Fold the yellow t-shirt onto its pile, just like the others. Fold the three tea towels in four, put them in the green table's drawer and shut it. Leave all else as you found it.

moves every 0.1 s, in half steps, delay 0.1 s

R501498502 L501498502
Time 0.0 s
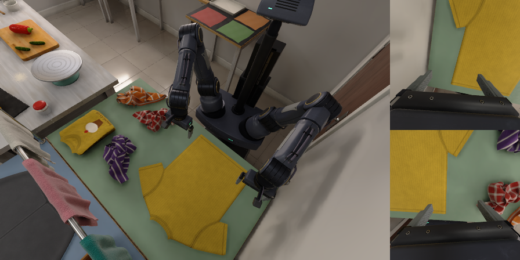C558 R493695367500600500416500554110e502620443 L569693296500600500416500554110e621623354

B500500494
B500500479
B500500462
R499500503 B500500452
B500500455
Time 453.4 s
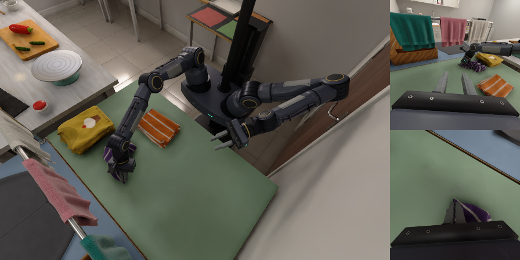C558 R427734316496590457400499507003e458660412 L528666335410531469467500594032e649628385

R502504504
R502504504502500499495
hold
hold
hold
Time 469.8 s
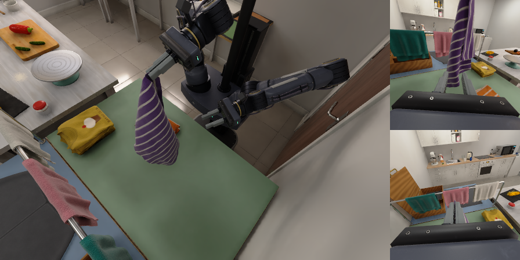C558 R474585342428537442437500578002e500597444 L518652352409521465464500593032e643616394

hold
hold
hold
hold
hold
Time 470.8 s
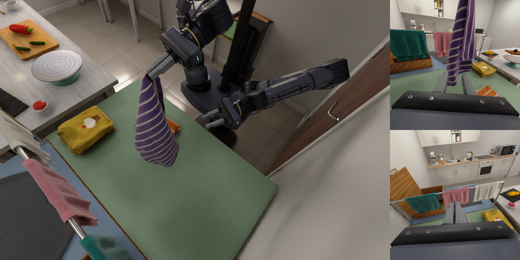C558 R474585342428537442437500578002e500597444 L518652352409521465464500593032e643616394

hold
hold
hold
hold
R497498504498490501500
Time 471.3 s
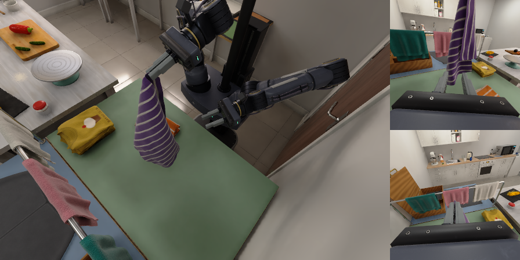C558 R475585341428537442437500578002e500597444 L518652352409521465464500593032e643616394

R497498504498482501500
R496498505497478499500
R498498501499478498500
R498498501500476500500
R498498501498476501500
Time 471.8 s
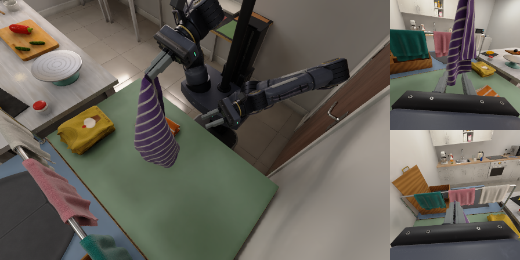C558 R474585341439537430424500565002e494594453 L518652352409521465464500593032e643616394

R499498503498476501500
R499498503498478501500
R497498504498478501500
R499498503497476499500
R499498503499476498500
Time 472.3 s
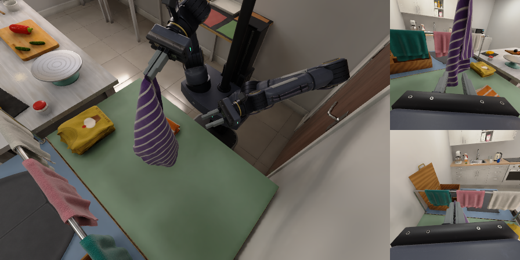C558 R473585341455535418413500549002e488594461 L518652352409521465464500593032e643616394

R499498503500476500500
R499498503498476501500
R499498503498478501500
R500498504498478501500
R500500504500476500500
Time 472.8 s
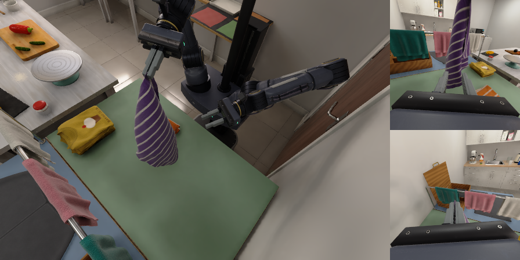C558 R473585341472534410405500530002e482594466 L517652352409521465464500593032e643616394

R500498504500476500500
R499498503498478501500
R501498502498486501500
hold
R502498504
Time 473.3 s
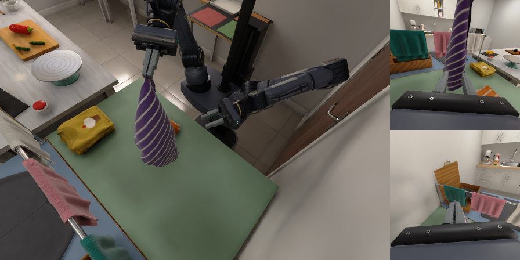C558 R473585341485534407401500516002e478595468 L517652352409522465464500593032e643616394

hold
hold
hold
hold
hold
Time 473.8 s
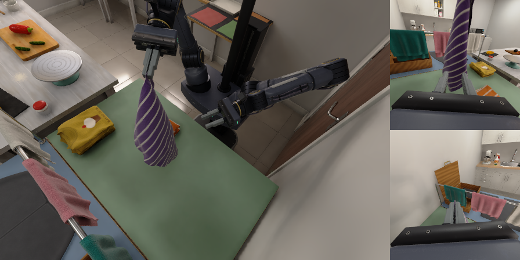C558 R473585341485534407401500516002e479595468 L517652352409522465464500593032e643616394

hold
hold
hold
hold
hold
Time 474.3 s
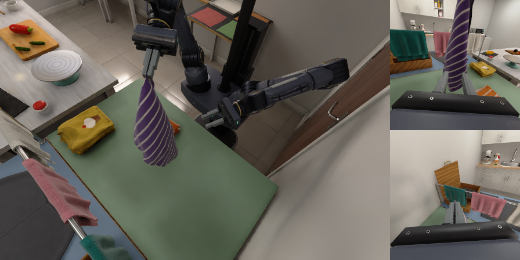C558 R473585341485534407401500516002e479595468 L517652352409522465464500593032e643616394

hold
hold
hold
hold
hold
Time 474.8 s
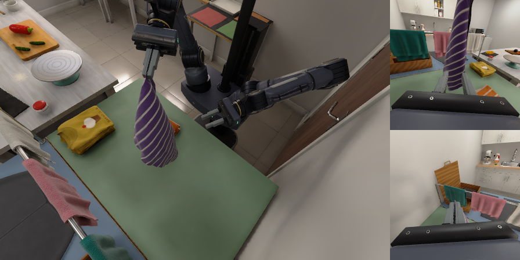C558 R473585341485534407401500516002e479595468 L517652352409522465464500593032e643616394

hold
hold
hold
hold
hold
